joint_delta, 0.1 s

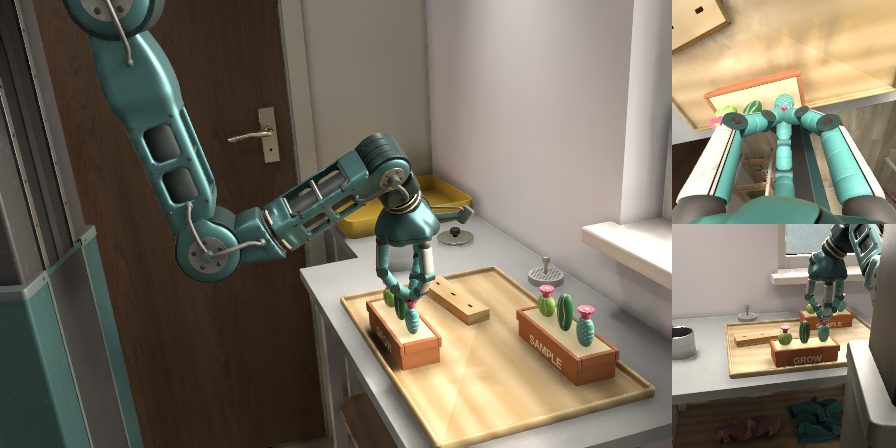R joints -8 5 112 32 -91 132, 422 108 126, 1 0 -100, -44 -90 -1, 0, tips 0 -8 150, 6 3 150, -7 4 150. Torso joints 752. Base. Camera 374 -842 595, -6 94 -34, 100 3 -9

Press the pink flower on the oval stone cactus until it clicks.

R499501509498489508559t500464502i531518502m471517502 B500500500
